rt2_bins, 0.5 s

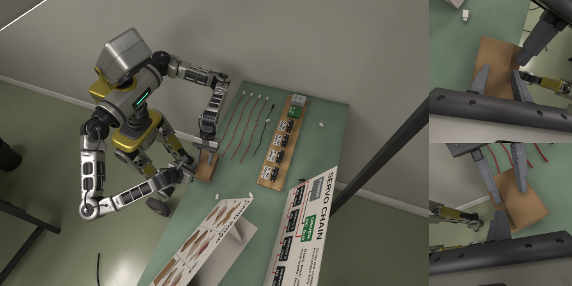R 390 -93 61, 6 74 -67, 100 -7 1, 0. L 418 -48 65, 6 -50 -86, -98 -18 4, 41. Base. Camera 788 -470 1015, -33 46 -83, 87 49 -7

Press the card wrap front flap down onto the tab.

0 125 103 157 115 128 144 255 127 129 139 128 128 128 159 128 128 128
